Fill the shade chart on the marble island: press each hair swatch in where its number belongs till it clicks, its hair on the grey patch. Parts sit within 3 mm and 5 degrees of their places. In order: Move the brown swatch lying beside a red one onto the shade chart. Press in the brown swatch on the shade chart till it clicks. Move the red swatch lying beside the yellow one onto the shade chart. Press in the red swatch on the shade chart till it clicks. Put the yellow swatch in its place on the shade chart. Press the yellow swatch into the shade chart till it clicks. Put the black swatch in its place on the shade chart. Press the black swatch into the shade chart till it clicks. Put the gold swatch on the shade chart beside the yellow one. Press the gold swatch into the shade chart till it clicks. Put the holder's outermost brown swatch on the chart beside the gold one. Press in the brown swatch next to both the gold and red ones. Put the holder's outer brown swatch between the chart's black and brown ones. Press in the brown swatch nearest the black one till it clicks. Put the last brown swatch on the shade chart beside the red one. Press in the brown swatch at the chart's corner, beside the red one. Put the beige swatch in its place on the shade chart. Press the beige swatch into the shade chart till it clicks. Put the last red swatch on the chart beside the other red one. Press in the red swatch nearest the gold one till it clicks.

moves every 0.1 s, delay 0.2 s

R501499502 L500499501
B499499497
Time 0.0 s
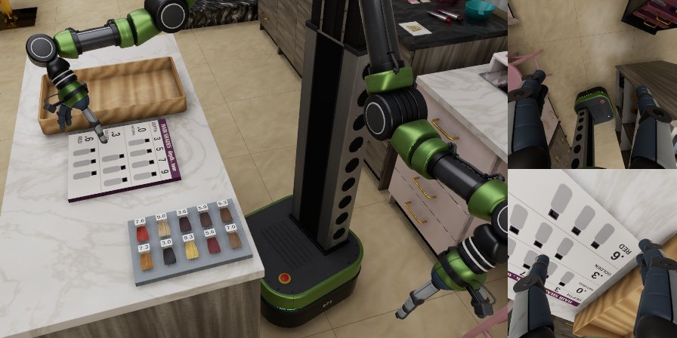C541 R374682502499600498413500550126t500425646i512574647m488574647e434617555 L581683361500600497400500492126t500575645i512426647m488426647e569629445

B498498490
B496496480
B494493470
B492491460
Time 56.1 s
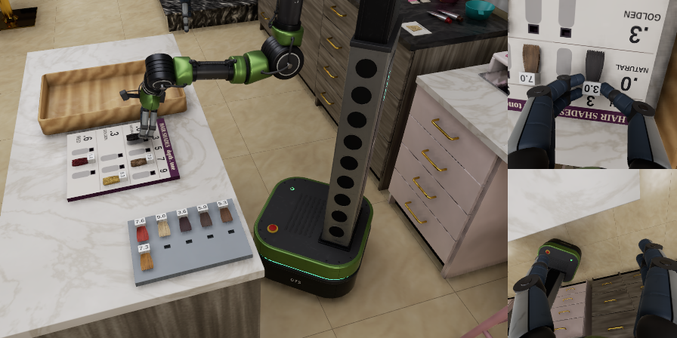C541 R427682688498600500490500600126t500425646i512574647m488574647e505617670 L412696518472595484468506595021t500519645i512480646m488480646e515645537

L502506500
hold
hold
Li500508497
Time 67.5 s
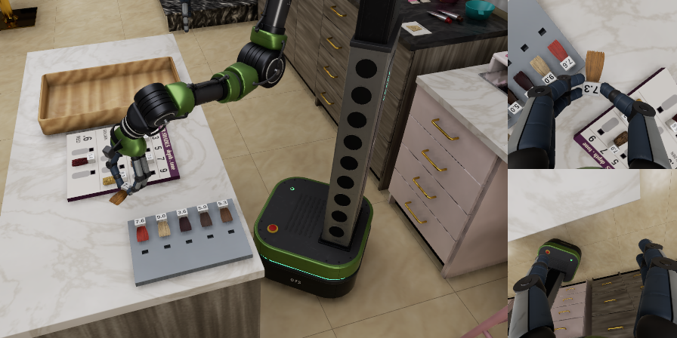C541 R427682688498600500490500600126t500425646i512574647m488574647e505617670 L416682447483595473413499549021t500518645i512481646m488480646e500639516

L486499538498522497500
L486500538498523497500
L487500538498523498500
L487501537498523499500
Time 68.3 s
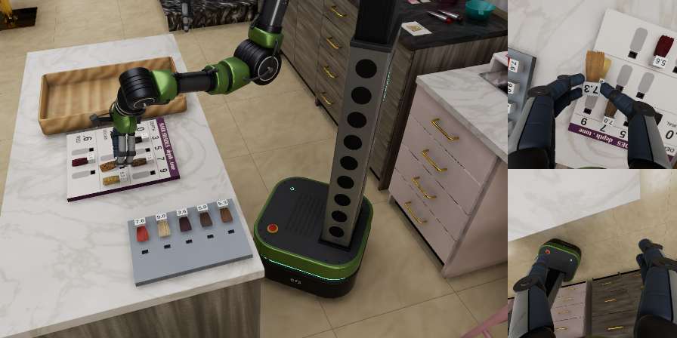C541 R427682688498600500490500600126t500425646i512574647m488574647e505617670 L405683474475594479452507588021t500518645i512481646m488480646e497640521

L491515526
L495516518
L498513510
L500509504
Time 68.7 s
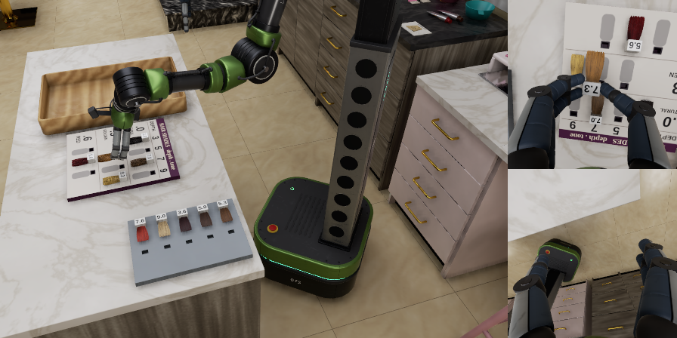C541 R427682688498600500490500600126t500425646i512574647m488574647e505617670 L401686483472594483468507594021t500518645i512481646m488480646e496639523

L501506501
L501503500
L501502500
hold
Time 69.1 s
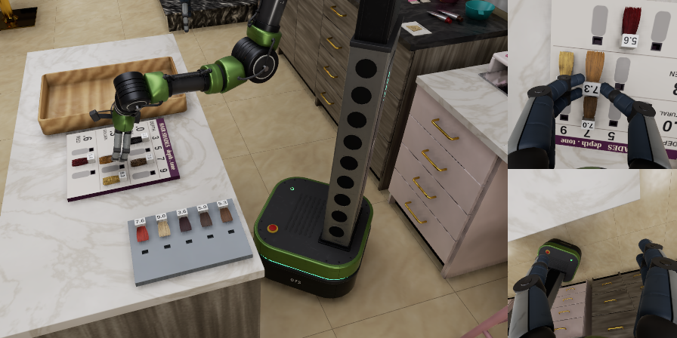C541 R427682688498600500490500600126t500425646i512574647m488574647e505617670 L400691487472595484469507595021t500518645i512481646m488480646e496640524

hold
Lt500493498i500508498
hold
hold
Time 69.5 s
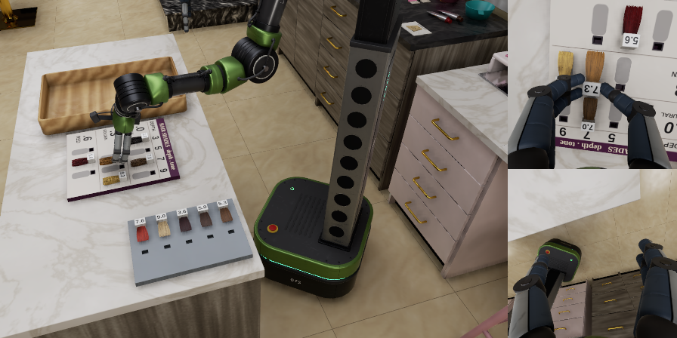C541 R427682688498600500490500600126t500425646i512574647m488574647e505617670 L400692487472595484469507595021t500518645i512481646m488480646e496640524

L501504500
L501509500501499501500
L502511500
L502510501
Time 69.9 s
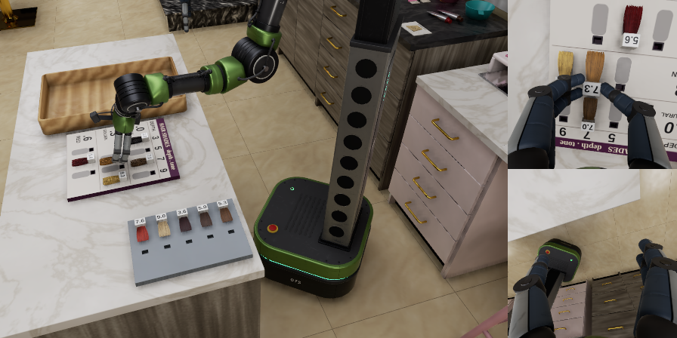C541 R427682688498600500490500600126t500425646i512574647m488574647e505617670 L400692487472595484469507595021t500519645i512481647m488480646e496640524

L502508501
L501506501
L501505501
L501505500
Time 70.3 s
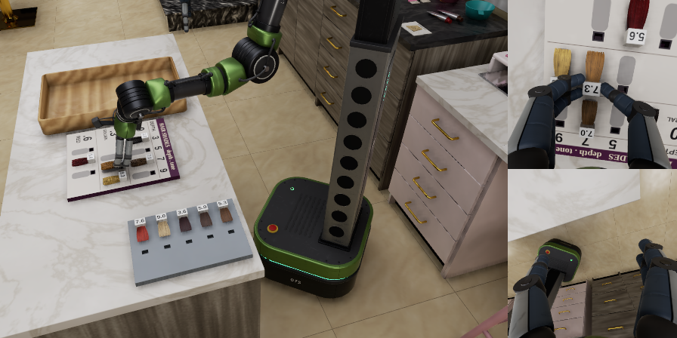C541 R427682688498600500490500600126t500425646i512574647m488574647e505617670 L400696487471595484468506594021t500519645i512481647m488480646e496640524

hold
L501501500
Lt500492497i500508497m500506498
hold
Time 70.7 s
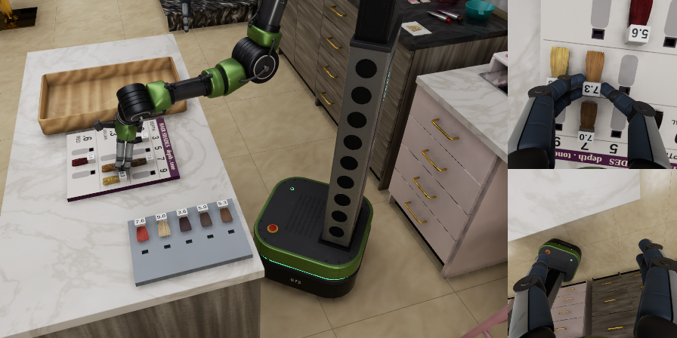C541 R427682688498600500490500600126t500425646i512574647m488574647e505617670 L400698487471594484468506594021t500519645i512481647m488480646e496640524

Lt500491497m500507498
Lt500493498i500507498m500505498
Lt500498500i500502500m500502500
Lt500501500i500499500m500499500
Lt500502500i500498500m500498500
Lt500503500i500497500m500496500
Lt500503500i500497500
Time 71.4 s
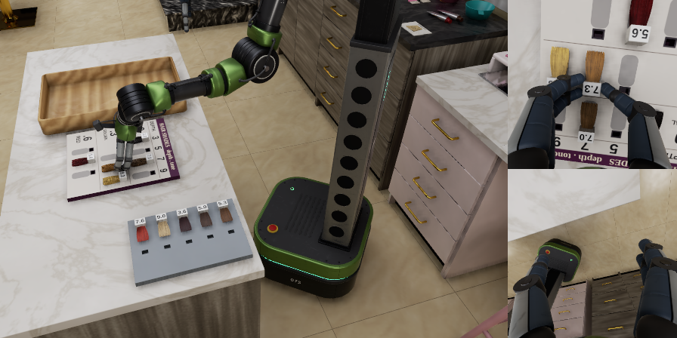C541 R427682688498600500490500600126t500425646i512574647m488574647e505617670 L400698487471594484468506594023t500520645i512480647m488479646e496640524

hold
Lt500502500m500497500
L501498500
L501490500
L501482501m500501500
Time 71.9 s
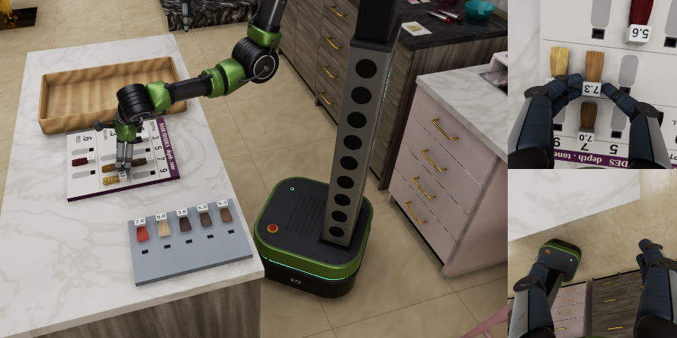C541 R427682688498600500490500600126t500425646i512574647m488574647e505617670 L400699487471595484468506594029t500523645i512477647m488476646e496640524

L497482505502501500500t500501500i500499500
L494488510503502501500m500502501
L491495512504503501500t500501500m500501501
L491500512504503501500t500501500m500500501
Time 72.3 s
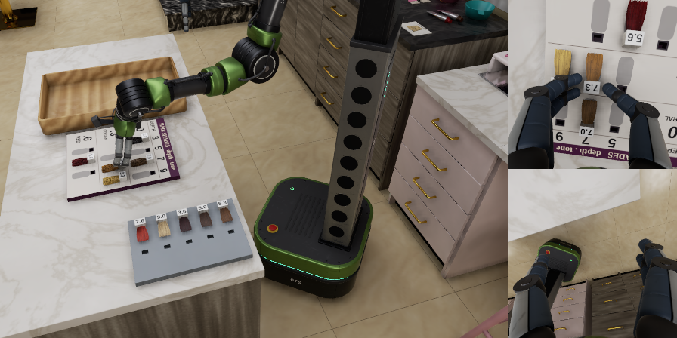C541 R427682688498600500490500600126t500425646i512574647m488574647e505617670 L400694488471595485468505595031t500524645i512477647m488476646e496640524

L494505508
L498509504502501500500
L501511502
L502515501
